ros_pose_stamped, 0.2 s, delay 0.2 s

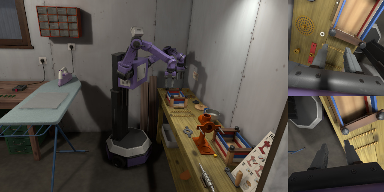R 438 -74 219, 0 1 -100, 96 27 0, 42. L 459 190 217, 1 0 -100, -74 -67 0, 42. Base. Camera 873 -1642 760, -37 85 -38, 91 41 4
right_pose: {position: {x: 0.4382, y: -0.0738, z: 0.2195}, orientation: {x: -0.604, y: -0.797, z: -0.003, w: 0.000}}
right_gripper: {position: 0.0423}
left_pose: {position: {x: 0.4595, y: 0.1896, z: 0.2174}, orientation: {x: -0.913, y: 0.407, z: -0.003, w: 0.000}}
left_gripper: {position: 0.0421}
base: {forward: 0.0000, left: 0.0000, turn_left: 0.000}

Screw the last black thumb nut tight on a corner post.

right_pose: {position: {x: 0.4100, y: -0.0860, z: 0.2371}, orientation: {x: -0.603, y: -0.798, z: 0.000, w: 0.002}}
left_pose: {position: {x: 0.4358, y: 0.1935, z: 0.2376}, orientation: {x: -0.913, y: 0.408, z: -0.001, w: 0.000}}
